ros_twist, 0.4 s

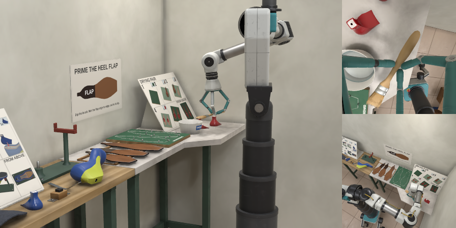R 216 -593 69, -10 -6 -99, -84 55 5, 12, tips 0 -16 166, 8 7 165, -8 7 165. Base. Camera -24 1996 543, 17 -97 -17, -98 -18 -1

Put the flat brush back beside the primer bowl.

twist: {linear: {x: -0.006, y: -0.071, z: -0.115}, angular: {x: 0.06, y: -0.14, z: 0.40}}
gripper: {position: 0.000}
thumb: {thumb_x: 0.000, thumb_y: 0.000, thumb_z: 0.000}
index: {index_x: 0.000, index_y: 0.000, index_z: 0.000}
middle: {middle_x: 0.000, middle_y: 0.000, middle_z: 0.000}
cmd_vel: {linear: {x: 0.000, y: 0.000}, angular: {z: 0.000}}
